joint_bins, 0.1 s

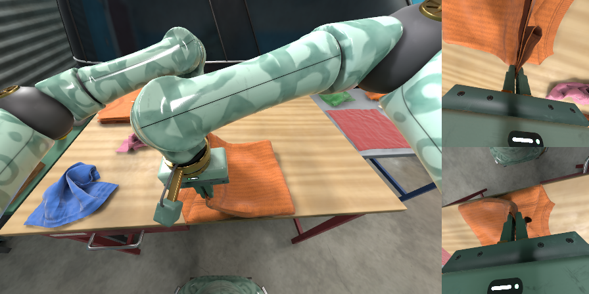R joints 121 1 -95 112 140 -104 138, 339 31 936, 1 -14 -99, -5 99 -14, 4. L joints 102 20 -79 85 128 -114 105, 559 49 939, 1 -14 -99, -5 99 -14, 5. Torso joints 220. Base. Head 0 49. Camera 197 0 1250, 66 0 -75, 0 -100 0

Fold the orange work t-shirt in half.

126 121 124 122 129 128 128 14 122 133 131 133 122 133 124 14 128 128 128 128 128 128
